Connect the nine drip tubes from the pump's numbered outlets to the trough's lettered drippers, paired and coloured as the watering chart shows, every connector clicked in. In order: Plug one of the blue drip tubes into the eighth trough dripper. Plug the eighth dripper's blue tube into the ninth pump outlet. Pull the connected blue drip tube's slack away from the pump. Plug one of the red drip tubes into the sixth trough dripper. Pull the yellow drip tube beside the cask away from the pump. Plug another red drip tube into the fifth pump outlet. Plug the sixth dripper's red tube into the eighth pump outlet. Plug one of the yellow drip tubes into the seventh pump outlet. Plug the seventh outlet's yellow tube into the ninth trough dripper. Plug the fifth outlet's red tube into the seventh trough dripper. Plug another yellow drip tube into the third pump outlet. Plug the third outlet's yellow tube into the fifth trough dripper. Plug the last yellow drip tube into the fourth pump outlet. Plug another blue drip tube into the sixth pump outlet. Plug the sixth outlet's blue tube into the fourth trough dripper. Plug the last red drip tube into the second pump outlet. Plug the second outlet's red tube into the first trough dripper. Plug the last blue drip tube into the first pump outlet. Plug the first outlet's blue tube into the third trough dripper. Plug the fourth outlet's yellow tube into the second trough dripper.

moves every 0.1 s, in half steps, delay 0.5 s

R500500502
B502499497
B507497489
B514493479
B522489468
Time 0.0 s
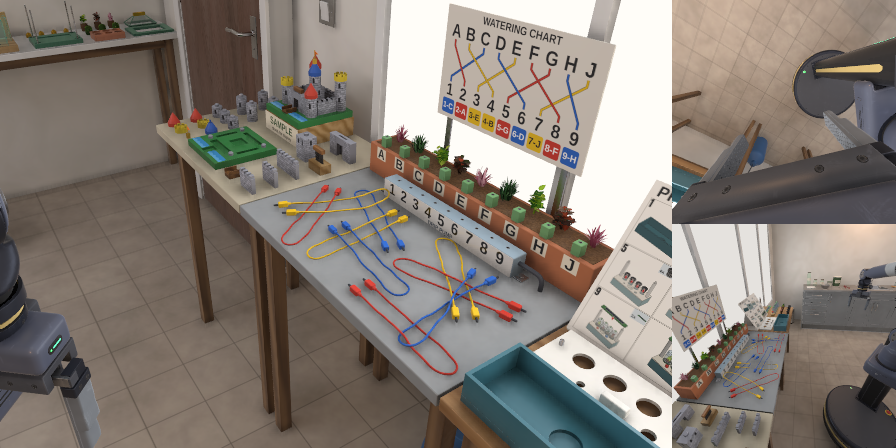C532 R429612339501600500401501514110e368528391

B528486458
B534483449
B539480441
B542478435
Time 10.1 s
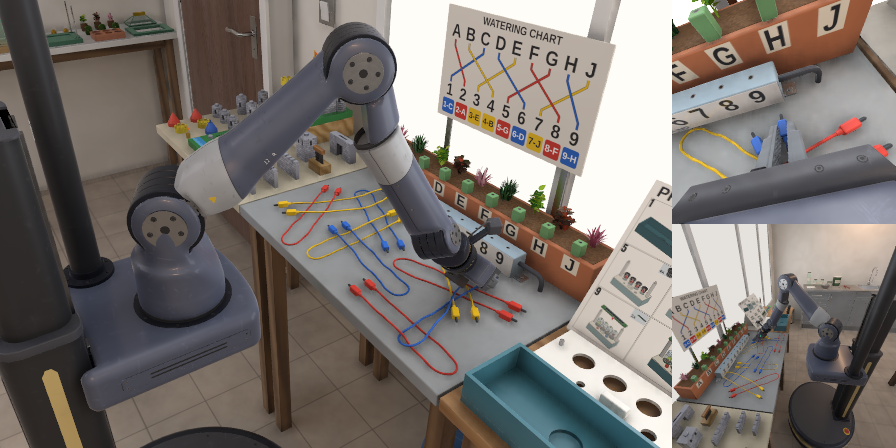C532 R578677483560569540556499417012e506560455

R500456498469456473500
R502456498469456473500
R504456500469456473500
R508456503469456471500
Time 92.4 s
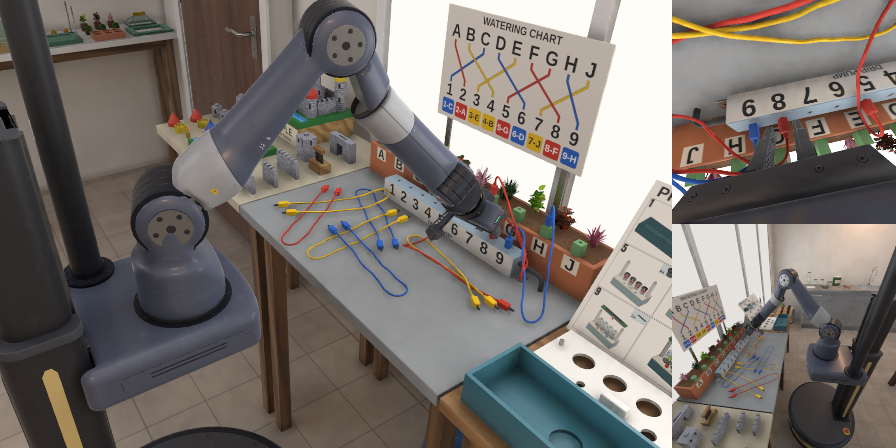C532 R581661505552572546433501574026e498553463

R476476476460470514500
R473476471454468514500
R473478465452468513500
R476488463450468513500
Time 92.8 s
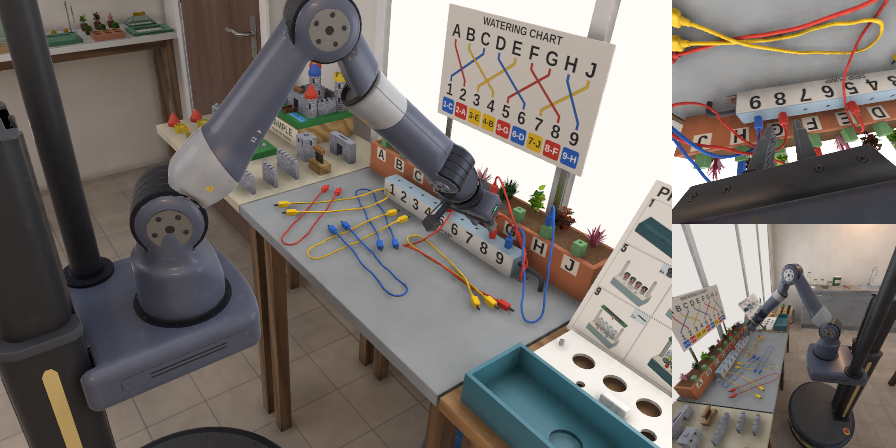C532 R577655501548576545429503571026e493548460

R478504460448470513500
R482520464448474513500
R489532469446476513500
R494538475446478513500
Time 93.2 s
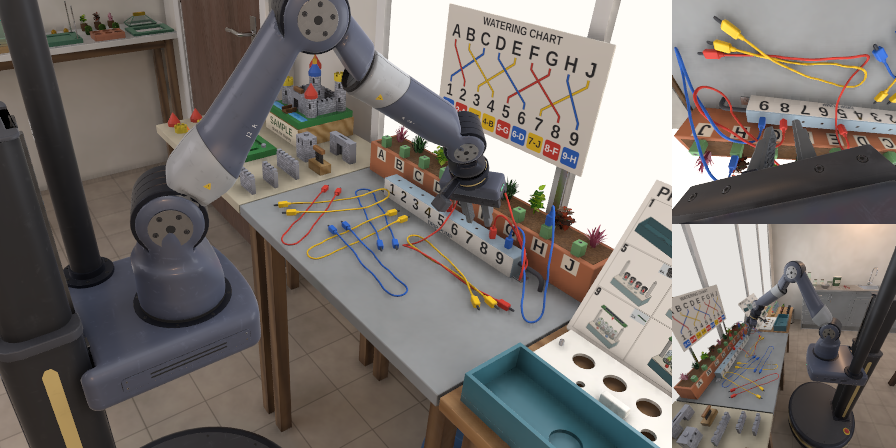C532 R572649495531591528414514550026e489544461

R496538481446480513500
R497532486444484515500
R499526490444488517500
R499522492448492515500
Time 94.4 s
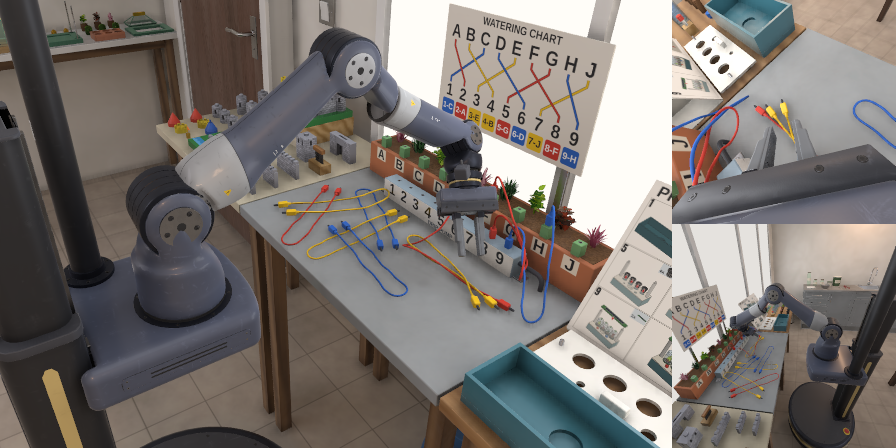C532 R567661482506573432400503494026e503571486

R500522458500498500500
R499530448
R499540446500498500500
R499546454
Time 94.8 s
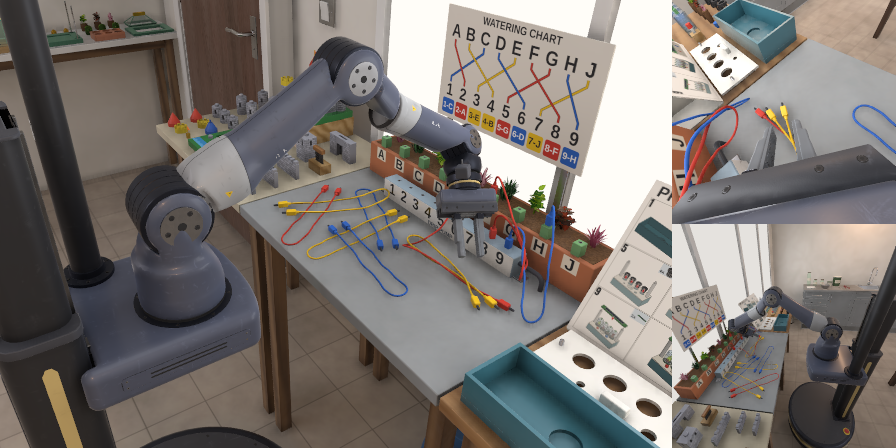C532 R567662482505569428400500493026e504574487

R499542472500498500500
R497536486
R498524496
R498512498500500498478
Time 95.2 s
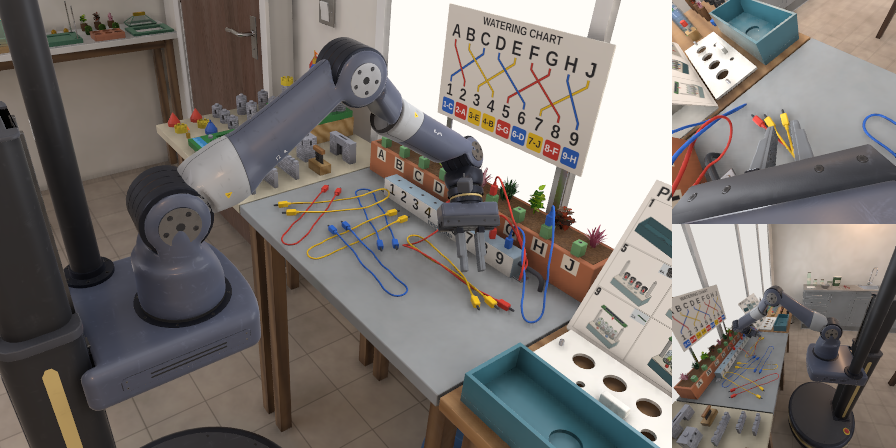C532 R567667474506569428400500492022e506573484

R502504500
R506502501
hold
hold
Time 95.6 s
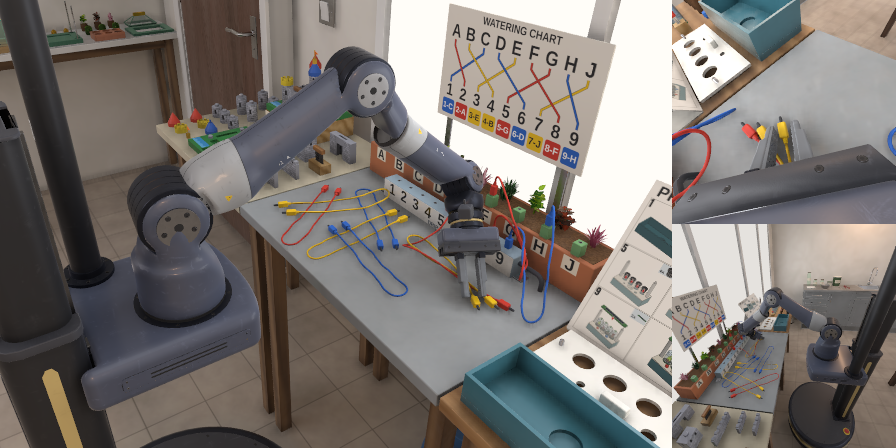C532 R567675467506570428400500491022e509577482

hold
R502490498506502499500
R502474500515504495500
R498452504529512489500
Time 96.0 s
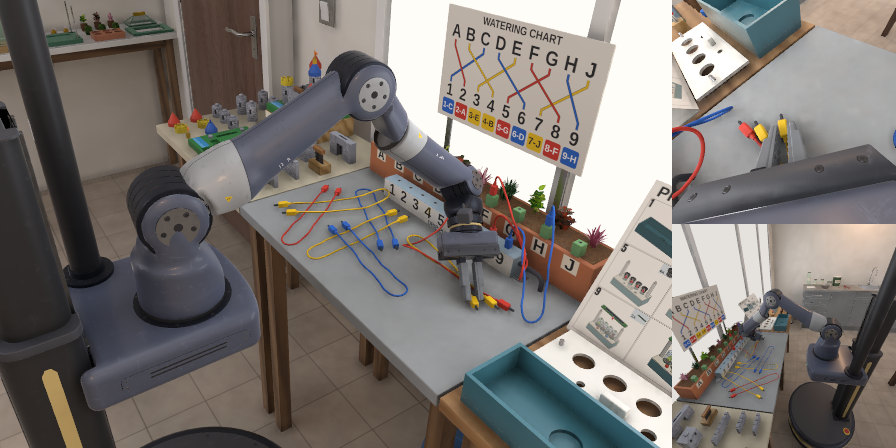C532 R567677467506569428400500492012e509578482

R495436512542518484500
R495426528548522483500
R493428546550522483500
R492440563550522483500
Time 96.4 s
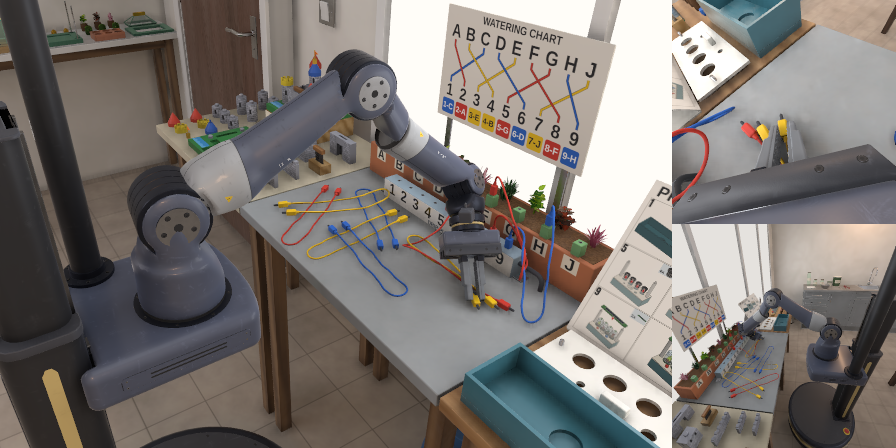C532 R568677467506570429400501492012e509577482

R490454575550522483500
R494466584550522483500
R497476588550522483500
R503486591550522483500
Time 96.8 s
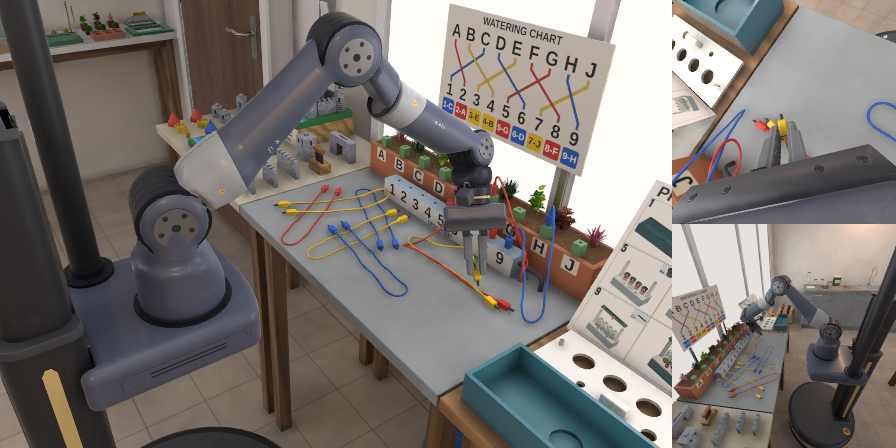C532 R567662472508589455401513509012e502561474

R509496587550522483500
R520508578552520483500
R529516567552520481500
R531520547548520483500
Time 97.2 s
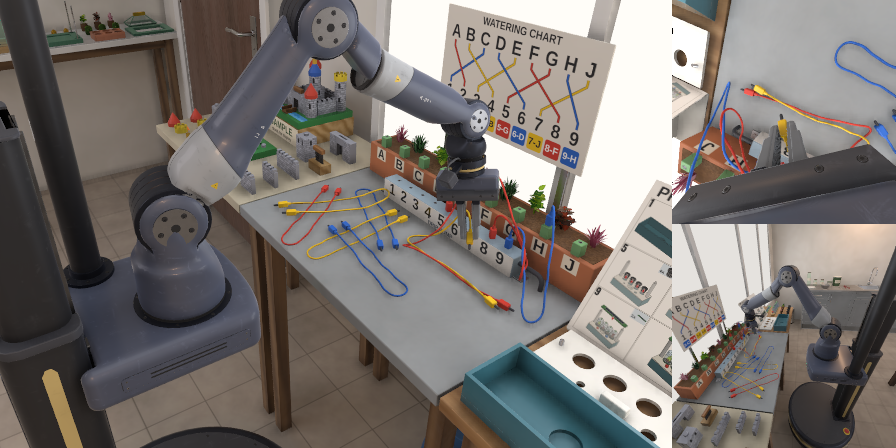C532 R566653489516598488407519531012e492549469

R527518531542518484500
R522516520538516486500
R517514512533514489500
R513512509527512491500
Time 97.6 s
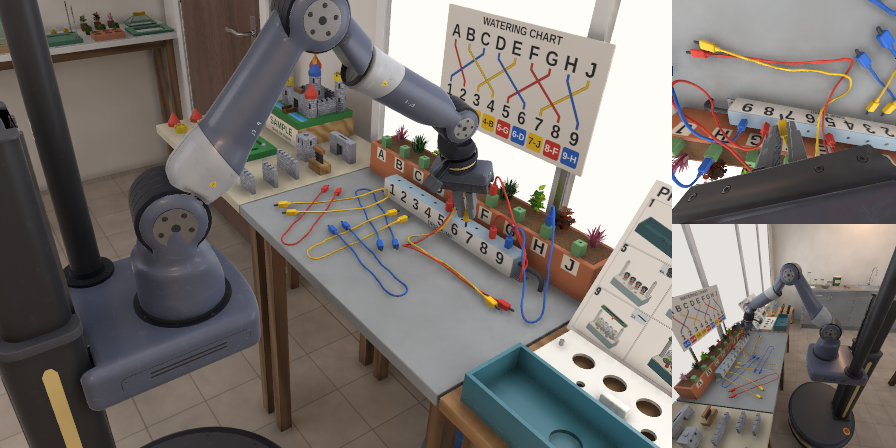C532 R569653507529593522416514552012e490547469

R512506505517508492500
R506504503508504497500
R502502502
hold
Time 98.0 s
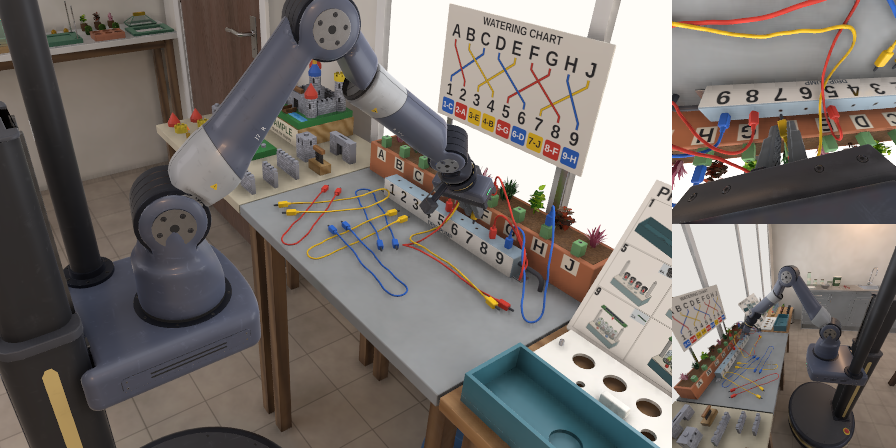C532 R574656513541581541424506565012e493550468

hold
hold
R500502498
R500508498
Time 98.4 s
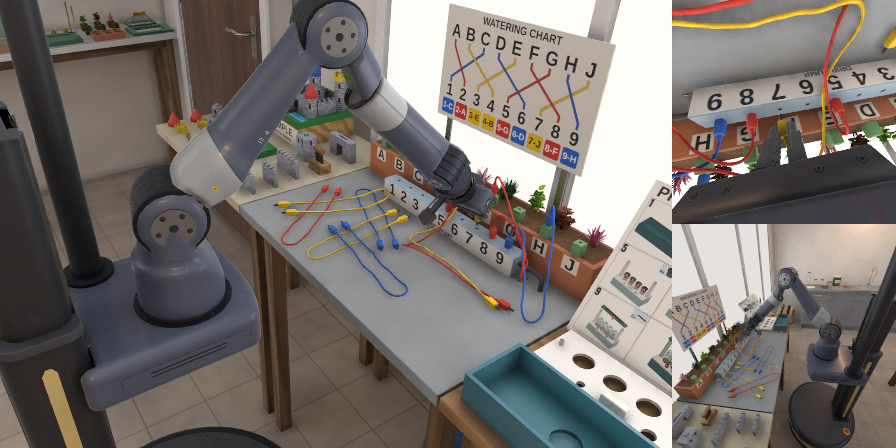C532 R577658515548573549428500570012e496552467

R500512500
R498512500
R498514500
R498518498
R500524498
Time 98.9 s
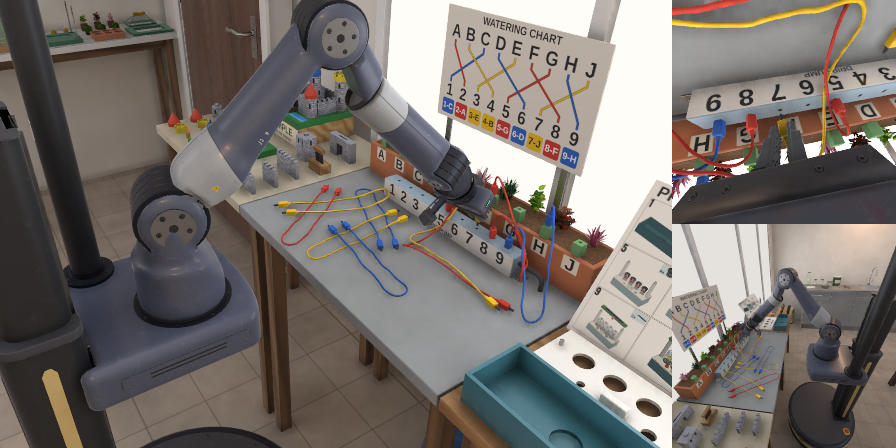C532 R577659515548573549428500570012e496552467

R500526498
R500524498
hold
hold
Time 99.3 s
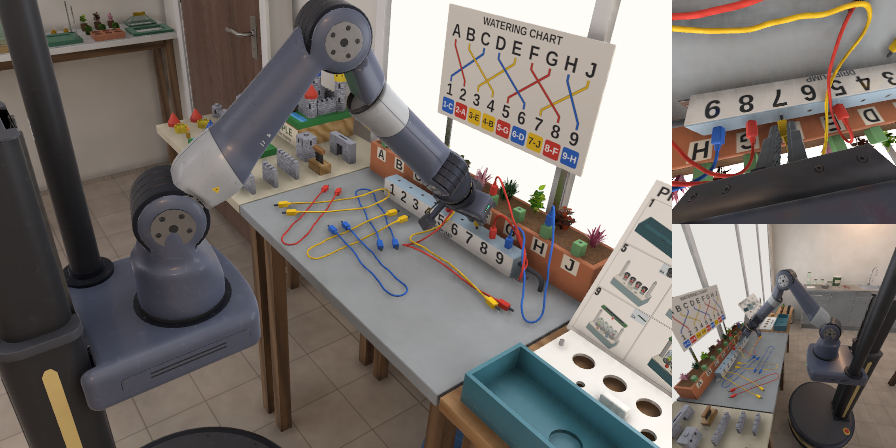C532 R577661515548572549428500570012e498554468

R498510498
R498504498498500502514
R498502498
hold
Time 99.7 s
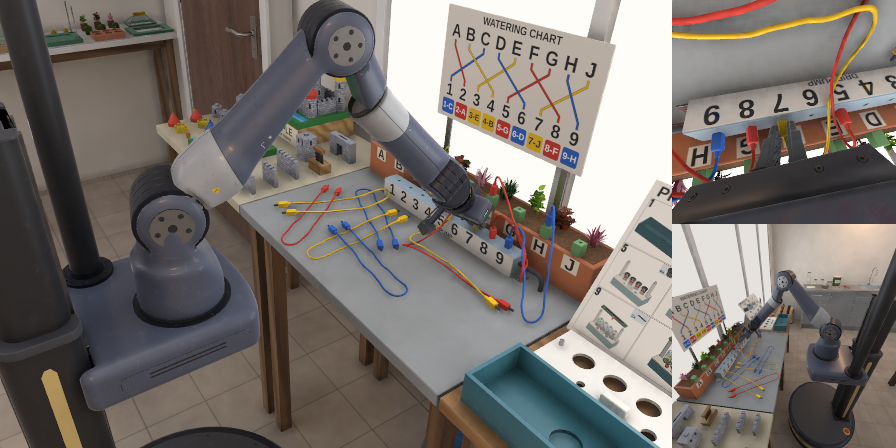C532 R577663515548572550428500569012e499555468

R498498500
hold
hold
hold
R496492496
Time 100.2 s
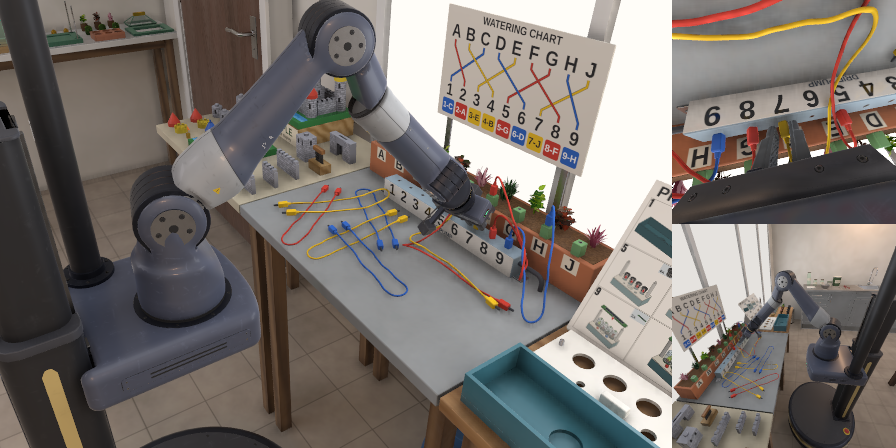C532 R577663515548572550428500569023e499555468

R491486491
R485478484
R480472480498500500500
R476466476494496501500
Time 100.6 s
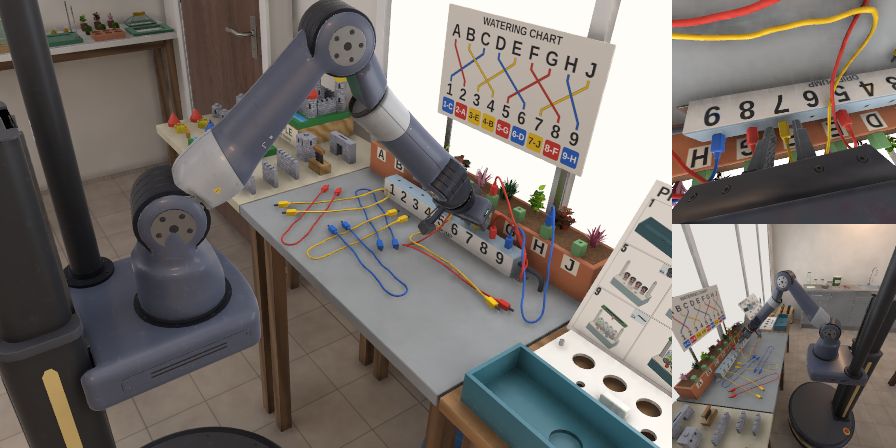C532 R577663515548572550428500569026e499555468

R475462471488492503500
R477468474480488504500
R480474476472484503500
R482478478467480505500
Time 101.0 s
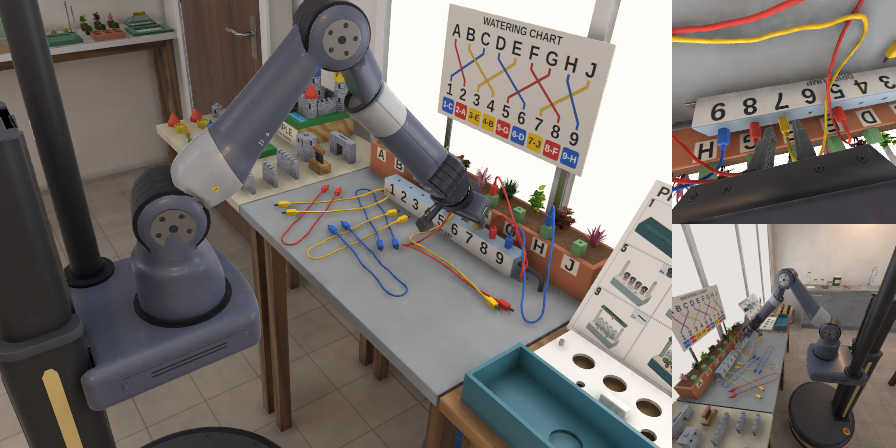C532 R576661513548572550428500569026e497553467

R481478472459476506500
R480476462453472507500
R483480452449470507500
R485488446447470509500
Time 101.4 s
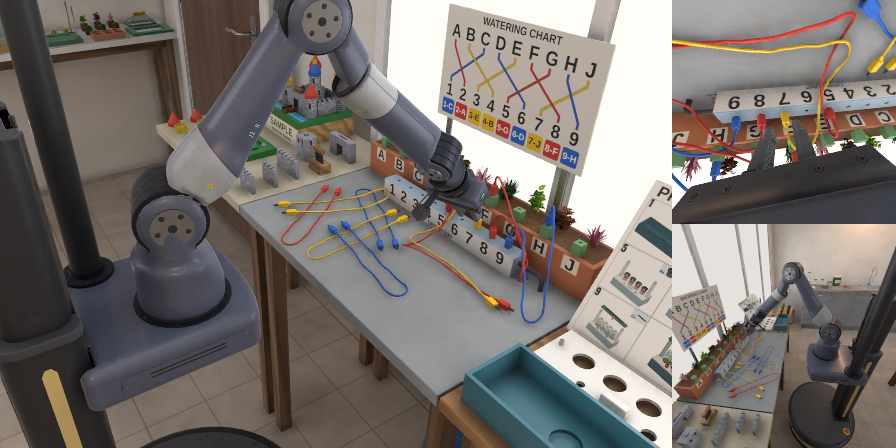C532 R570653507543579544423507564026e490546464

R493504449447470509500
R501516450447470509500
R505528454447470509500
R508532457447468509500
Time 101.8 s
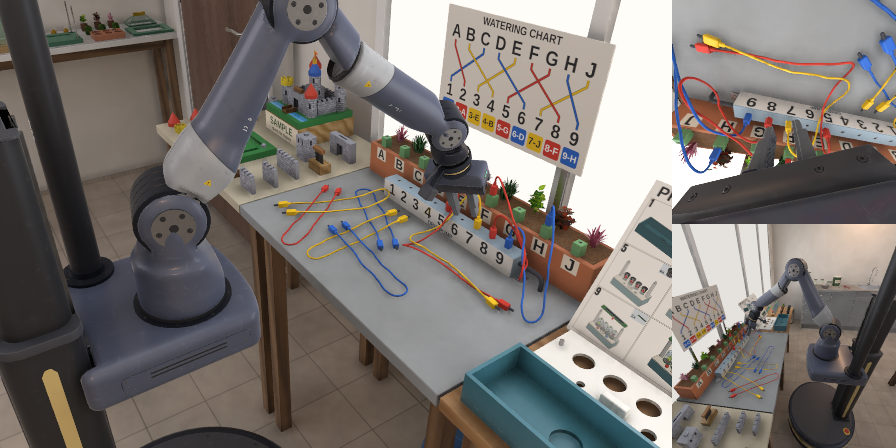C532 R566648500533591524412520543026e485542464

R510534463449468509500
R509534467447470507500
R506528477449470507500
R504524482449470509500
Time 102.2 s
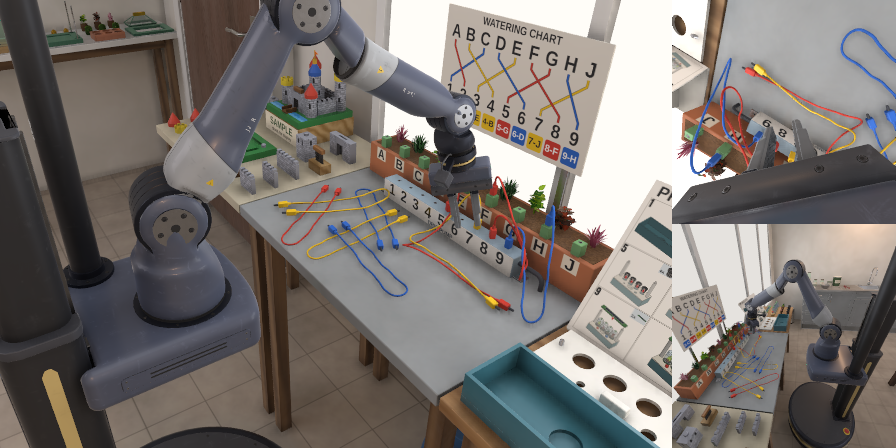C532 R565649491526596497405526517026e486544467

R503520486453472507500
R501516492459474506500
R500510496470482503500
R498506498480490502500
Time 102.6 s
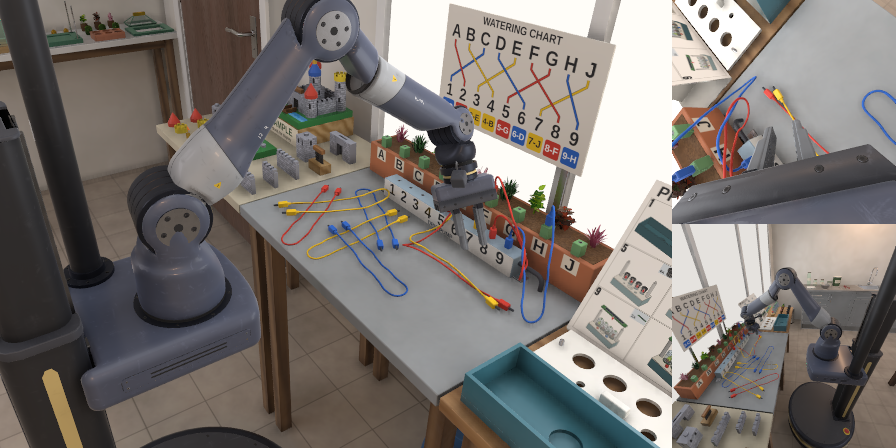C532 R568657482525589461404519481026e493552474

R498502498490494501500
hold
hold
R503502486
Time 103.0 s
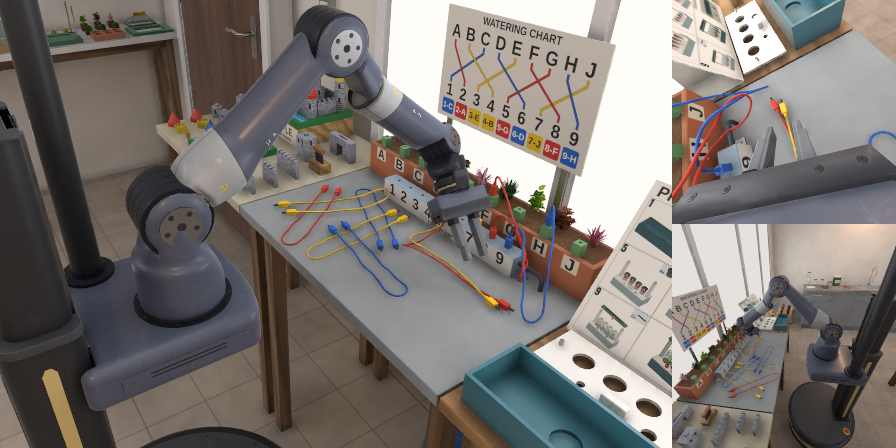C532 R569661480530575441409505460026e497560482

R507506475502502502500
R512512459504502502500
R518516443506502503500
R523522432
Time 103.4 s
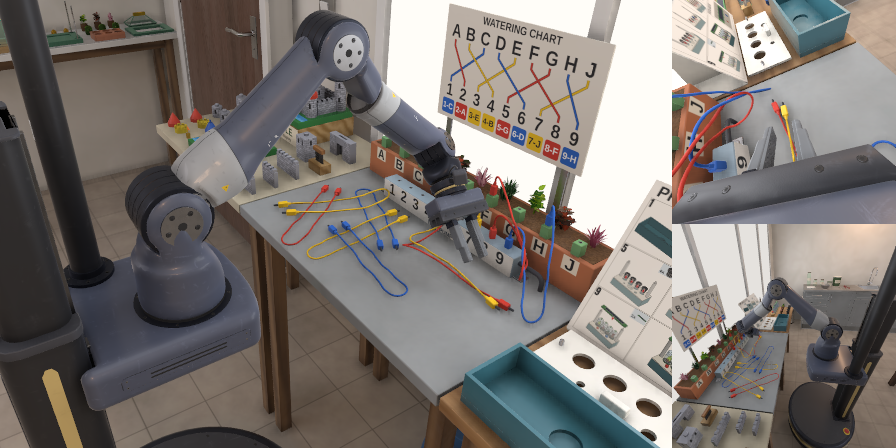C532 R569662480533569436411501455026e498563485

R523528428504502500500
R521534436506502501500
R515536451506500503500
R509536469
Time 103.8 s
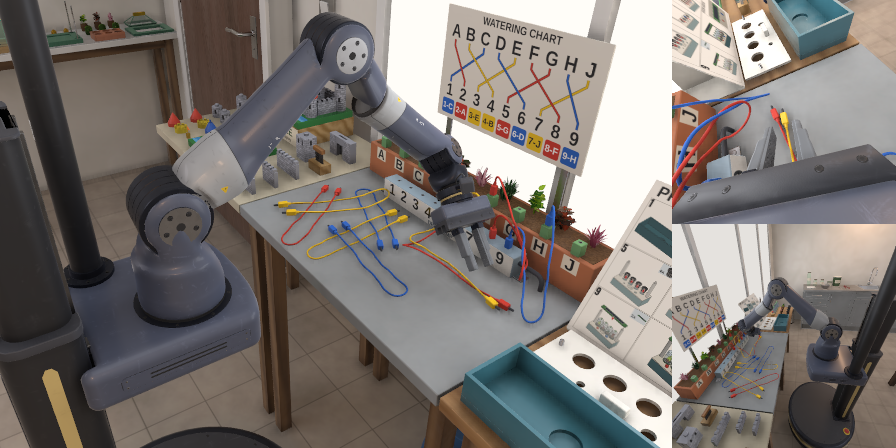C532 R571663475532570437411500455026e499563482

R504530484
R501522494
R500510498
R503502506
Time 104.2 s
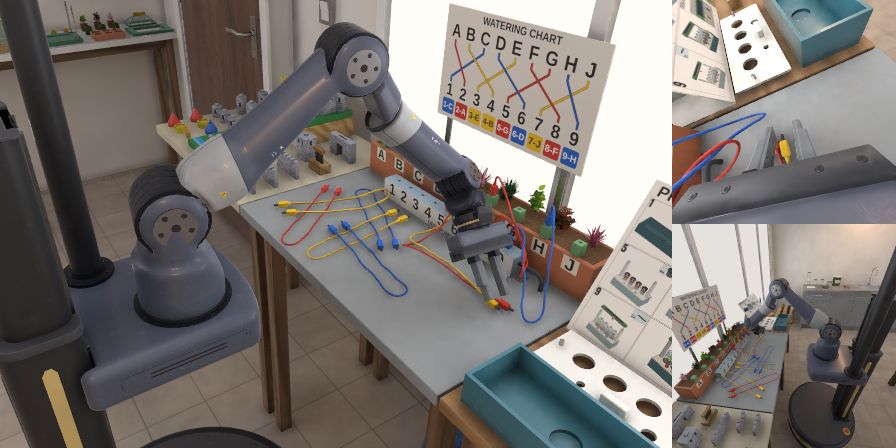C532 R576671459530574439410500457026e505565474

R509500513
R508500521
R503498526
R495498530
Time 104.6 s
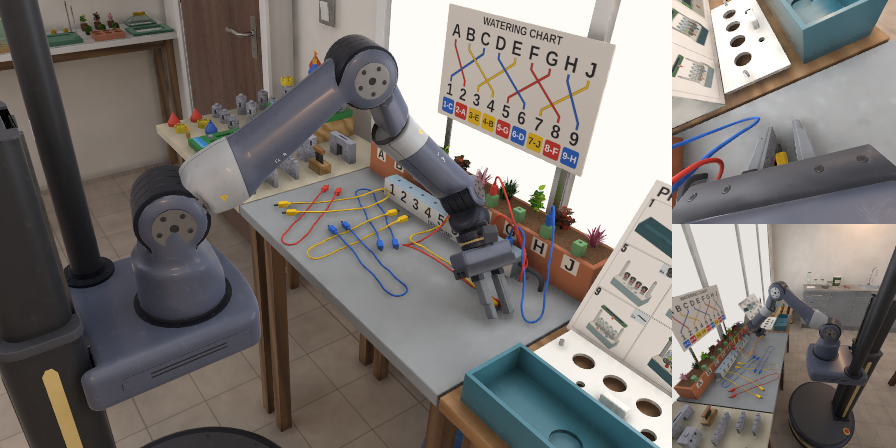C532 R577677456529574440410500456026e508569472

R487498527
R484498522
R486498521
R489500511
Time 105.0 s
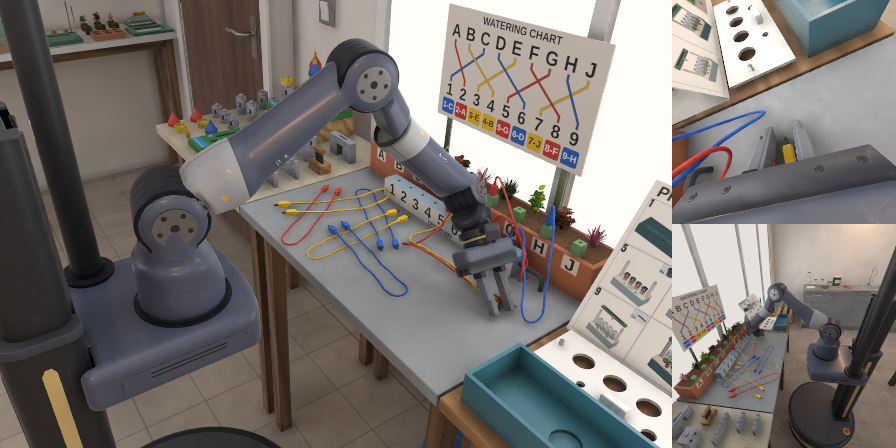C532 R579677459529574440410500457026e509571474

R492502503
R496502500
hold
hold
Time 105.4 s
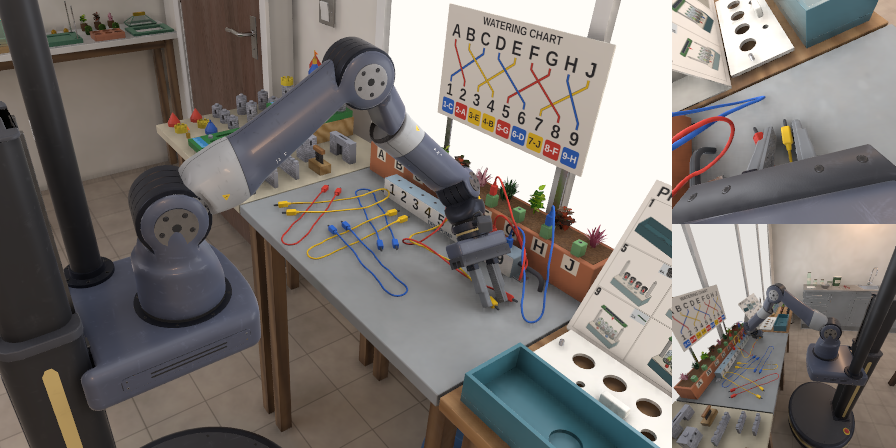C532 R577677465529574440410500456026e508571477

R496502500502502500474
hold
R498502500500500500500
hold
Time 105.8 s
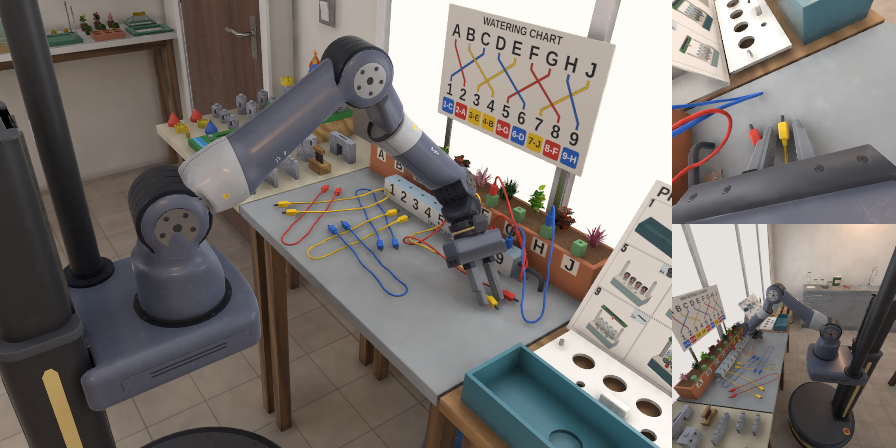C532 R576677466530574440410500456026e507571478

hold
hold
hold
hold
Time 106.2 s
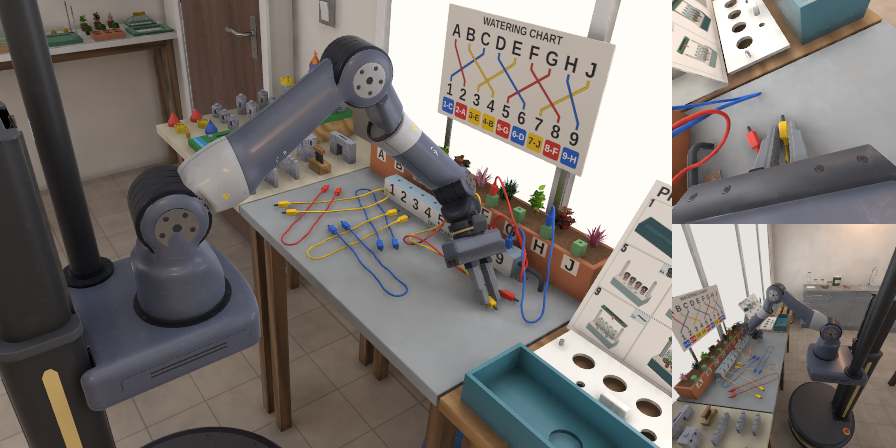C532 R575677466529574440410501457013e507571478

R500490498504502498500
R500478498510506497500
R502458498527518493500
R502442500541528488500
R506428501546534486500
R512422503548534485500
R523424506548534485500
